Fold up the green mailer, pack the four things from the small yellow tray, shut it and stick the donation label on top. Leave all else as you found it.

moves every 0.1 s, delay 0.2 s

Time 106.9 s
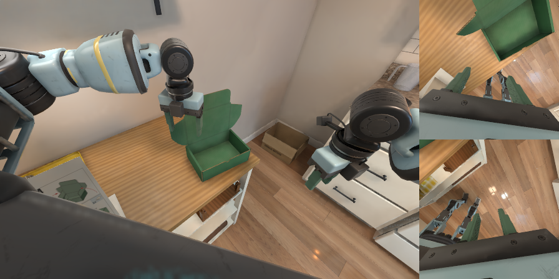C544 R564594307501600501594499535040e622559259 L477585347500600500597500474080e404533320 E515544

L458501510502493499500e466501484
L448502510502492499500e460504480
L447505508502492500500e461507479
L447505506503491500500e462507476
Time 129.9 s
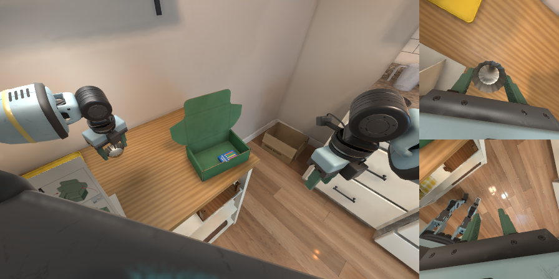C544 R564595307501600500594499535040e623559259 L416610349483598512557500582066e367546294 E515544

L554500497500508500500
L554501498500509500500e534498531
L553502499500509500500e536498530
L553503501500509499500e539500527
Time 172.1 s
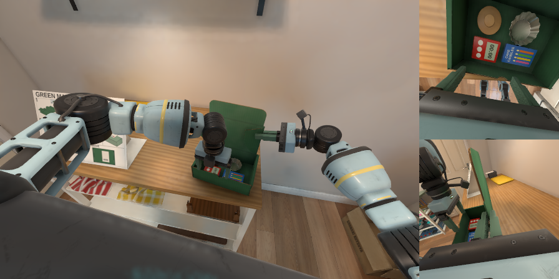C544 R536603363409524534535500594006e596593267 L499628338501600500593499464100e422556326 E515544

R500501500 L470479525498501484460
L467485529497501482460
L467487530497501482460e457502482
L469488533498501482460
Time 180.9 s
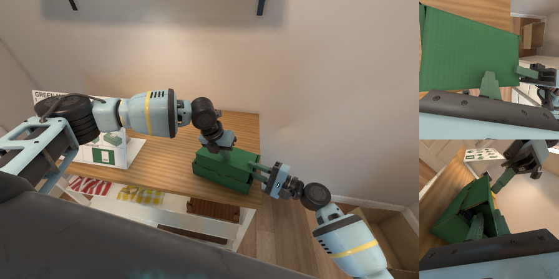C544 R528621340418508556512406532026e593618232 L513615345539592503582466454000e416556324 E515544

R538494474 L500502499
R536489473500499500500 L499509497e500501500
R530482477 L498518494e499504499
R523482482 L498522494
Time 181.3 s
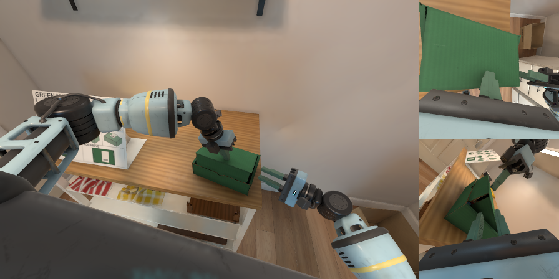C544 R542619330418508557513406532026e602615221 L512616345539592504582466454000e416556324 E515544

R517486486 L498521495
R509493492 L498519497
R503498497 L499514499
L499509499
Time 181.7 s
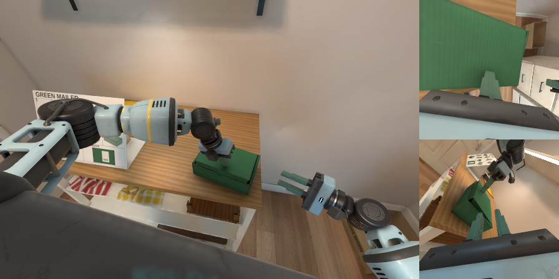C544 R552613323418508556513406532026e608611215 L512625343539592503582466454000e415560324 E515544

L499505500
L500503500
L499498500
R500500501 L496481501500502500500
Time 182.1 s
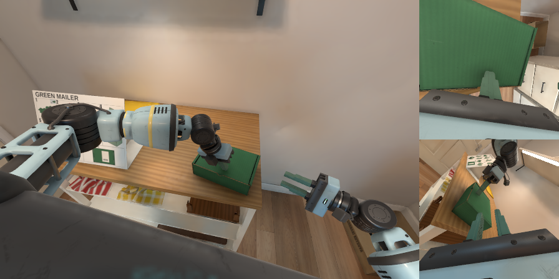C544 R552612323418508556513406532026e608611214 L512628343540592503582466454000e416562323 E515544

L491464504501504500500
L477463508502509501500
L462474510502515502500e471483494
L455480512502518502500e468486491
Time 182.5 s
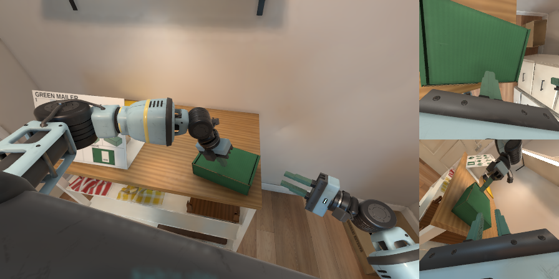C544 R552612323418508556513406532026e608611215 L508618344539592503580467450000e410556323 E515544

L455482513502518502500e470490489
L461482512502516501500e475492489
L468487509502513501500e481494491
L482493505501508501500
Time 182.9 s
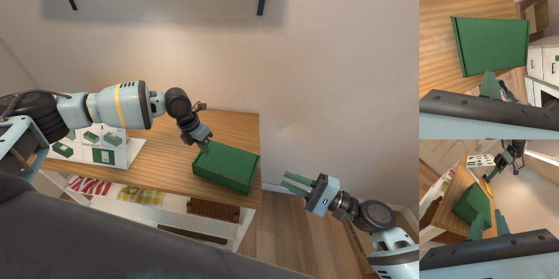C544 R552612323418508556513406532026e608611214 L489609349537593497565472430000e397551318 E515544

L494498502
L500500500
hold
hold
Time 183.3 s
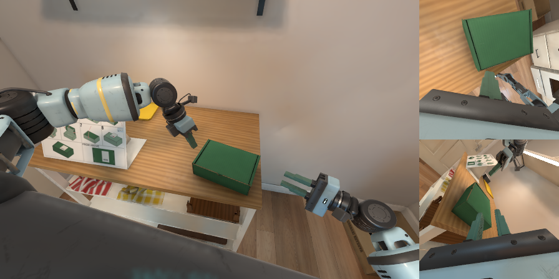C544 R552612323418508556513406532026e608611214 L482606351536593494558473423000e395550317 E515544

hold
hold
R500500499
hold
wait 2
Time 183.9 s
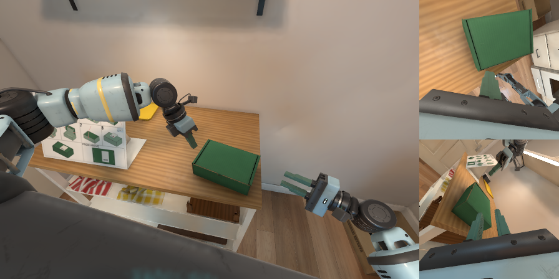C544 R552612322418508556513406532026e608611214 L482606351535593494558473423000e395550317 E515544

R507499497495503495500 L496494505505505504500
R514497494489506491500 L492488510510510507500
R517496492488507489500e536463494 L492485511512512508500
R517498492488507489500 L492487511511512508500
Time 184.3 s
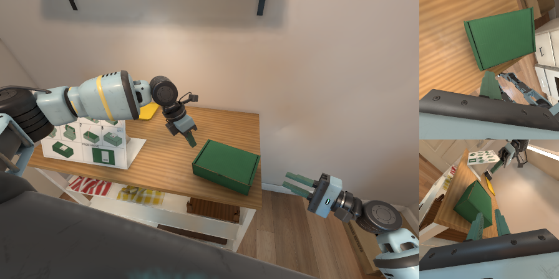C544 R555612321421518559508408539026e615605212 L481603353530595499553482417000e395548317 E515544

R517497492487507490500 L492486511511511508500
R517496492487507491500 L492485512512511508500
R517497492486507491500 L492485512512512508500
R517498491486507492500 L492485511512512507500
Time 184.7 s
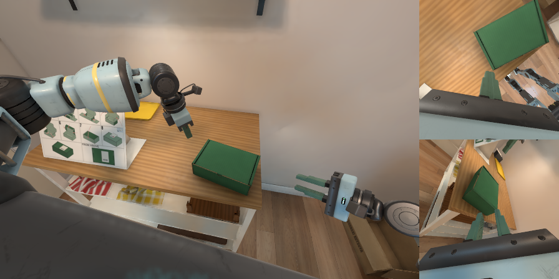C544 R563610317433542561499417555026e627589211 L477597358519597512539504408000e396543318 E515544

R518497491486507493500 L493485512512511506500
R518497491485507493500 L492485512513511506500
R518496491484507493500 L493484512513512505500
R517496490484507494500 L493485512513512504500e492491494
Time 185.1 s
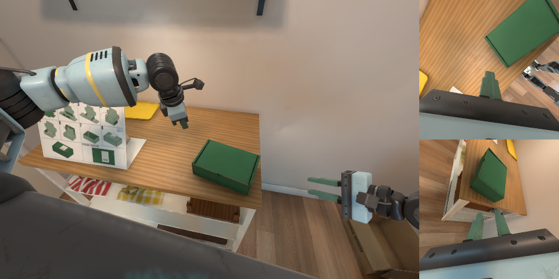C544 R571609314446562557497431572026e632580211 L474590363513595528521525405000e395539317 E515544

R517497489484507495500 L493485512514511503500
R517497489484507496503 L494484512514511502500
R517497489484507497500 L495485512513511502500
R517495490484507498500 L495483512514512502500
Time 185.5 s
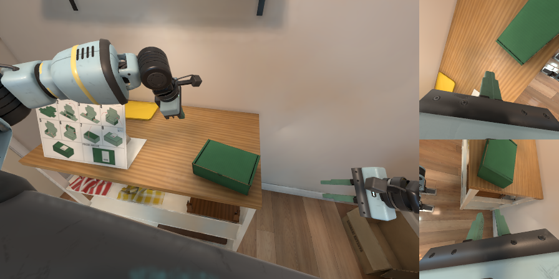C544 R579608309457578545501451587029e634575214 L471583369515588545502545411000e391537315 E515544

R517495490484507499500 L495483511514512501500
R516495489484507500500 L495483511514511500510
R515495488484507500500 L495483512514511499508
R516495489483507501500 L496483511514512498510
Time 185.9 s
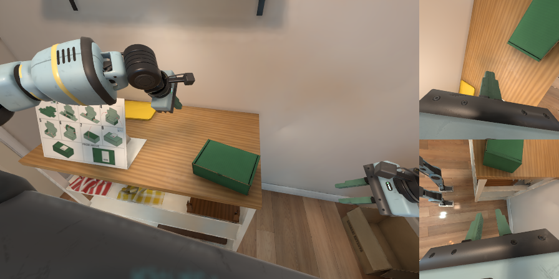C544 R586606305462588529510473596029e635572217 L469576374523577559487562423004e385537311 E515544

R516495489483507501500 L496484511514512497500
R514494490485507501500 L496484511513512497507
R508496494491504501500 L496483510513512496500
R503499498497501500500 L496482510514511495506
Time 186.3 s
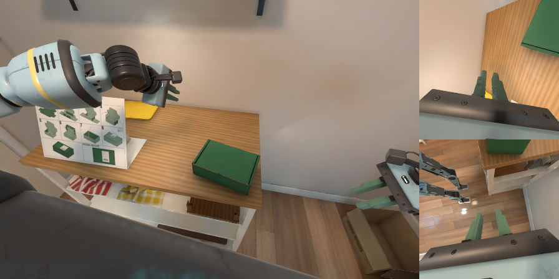C544 R593603300463592511521497598029e635570221 L467568379537563568477577441020e378539305 E515544

L496483509513511495500
L497484508512511496500
L498490505508507498500
hold
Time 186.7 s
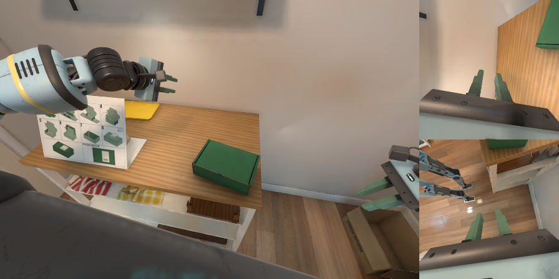C544 R594603299464593508522500598029e635570222 L465561383553546571474589462026e372541300 E515544

L500500501
hold
L500500500
hold
hold
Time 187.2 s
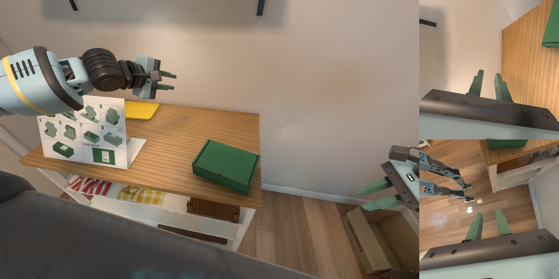C544 R594603299464593508522500598029e635570222 L465560383554544572473590465026e372542299 E515544

B500502500
B500504500
R499500500 B500506499
B500507499
B499509499
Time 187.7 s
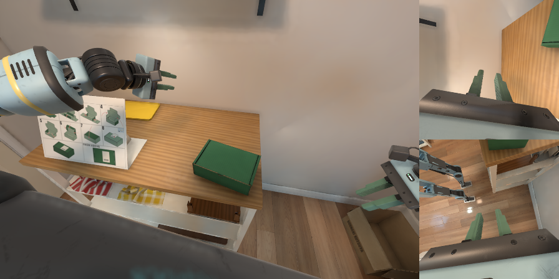C544 R594603299463593508522500598029e634570222 L465560383554544572473590465026e372542299 E515544

B499511499
B500513498
B500514498
B499516498
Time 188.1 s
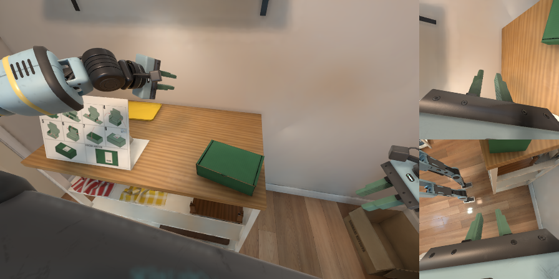C544 R594603299463593509522500598029e634570222 L465560383554544572473590465026e372542300 E515544

B499518498
B499520498
B499521498
B499522498
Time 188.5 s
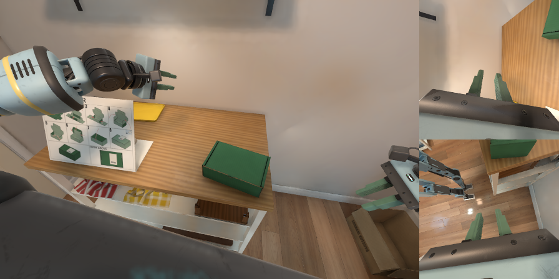C544 R594603299463593509522500598029e634570222 L465560383554544572473590465026e372542300 E515544

B499524498
B499526497
B499527497
B499528497
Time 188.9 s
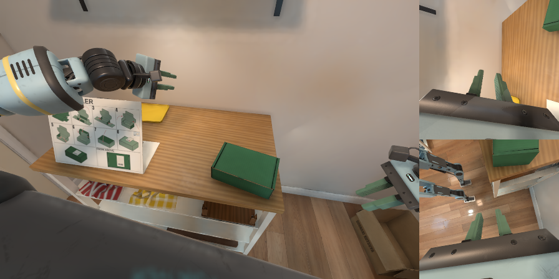C544 R594603299463593508522500598029e634570222 L465560383554544572473590465026e371542300 E515544

B499530497
B499531496
B499532496
B499533496
